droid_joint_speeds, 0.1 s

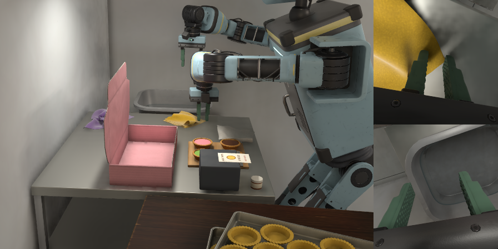R joints 106 62 -66 111 93 -108 -36, 453 -336 194, 1 0 -100, 99 -10 1, 60. L joints 109 -14 -102 75 89 -78 7, 400 -158 15, 0 1 -100, -99 -12 0, 21. Torso joints 433. Base. Camera 460 1450 580, 0 -94 -35, -100 -1 3

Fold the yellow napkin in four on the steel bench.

[0.00, 0.00, 0.00, 0.00, 0.00, 0.00, 0.00, 0.45, 0.01, 0.02, 0.00, 0.05, -0.02, 0.01, 0.04, 0.81, 0.000, 0.000, 0.000, 0.00]
